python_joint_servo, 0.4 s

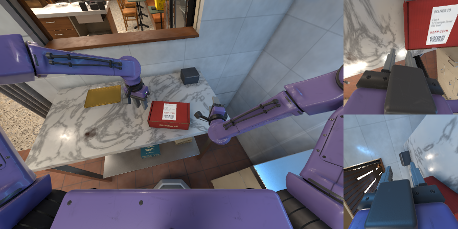R joints 135 24 20 139 -15 97 29, 513 -219 153, 95 -16 -26, -25 4 -97, 50. L joints 141 24 35 104 -25 -70 43, 490 151 164, 0 -1 -100, -34 -94 1, 30. Torso joints 807. Base. Head 0 55. Camera 122 0 612, 57 0 -82, 0 -100 0
right.servo_j([2.361, 0.426, 0.350, 2.426, -0.267, 1.700, 0.508])
right.gripper.move(0.050)
left.servo_j([2.468, 0.412, 0.607, 1.814, -0.441, -1.226, 0.759])
left.gripper.move(0.030)
torso.move(0.807)
base.move(0.000, 0.000, 0.000)
head.move(-0.001, 0.961)

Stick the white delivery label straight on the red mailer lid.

right.servo_j([2.360, 0.426, 0.349, 2.426, -0.268, 1.701, 0.509])
left.servo_j([2.502, 0.483, 0.568, 1.822, -0.447, -1.271, 0.719])
